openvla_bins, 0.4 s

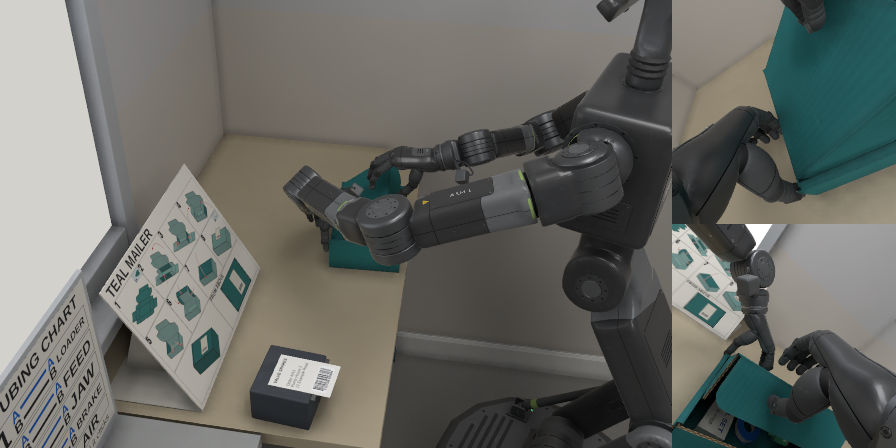R 110 -76 1664, -51 66 56, -85 -48 -21, 44, tips 14 18 124, 21 77 126, 4 77 125, -12 77 122, -27 79 109. L -18 23 1716, 11 81 57, -7 58 -81, 73, tips 14 -3 124, 20 -91 126, 4 -90 126, -12 -91 122, -27 -92 108. Base. Camera 1901, 1 -81 -59

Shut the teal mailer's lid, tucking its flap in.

135 136 132 131 116 144 110 129 129 129 128 128 128 128 128 128 128 128 128 128 128 128 128 128 128 128 128 128 194 128 128 128 129 127 128 128 128 128 128 128 128 128 128 128 128 128 128
